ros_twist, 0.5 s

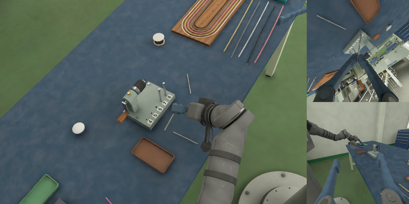R 355 -243 231, 33 94 -7, 94 -32 9, 124. L 565 158 138, 78 -11 -62, 58 53 63, 4. Camera 280 534 918, 40 -38 -83, -81 -57 -12

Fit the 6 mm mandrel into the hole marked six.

right_twist: {linear: {x: 0.000, y: 0.000, z: 0.000}, angular: {x: 0.00, y: 0.00, z: 0.00}}
right_gripper: {position: 0.124}
left_twist: {linear: {x: 0.141, y: -0.027, z: 0.002}, angular: {x: -1.16, y: -0.20, z: 0.90}}
left_gripper: {position: 0.000}
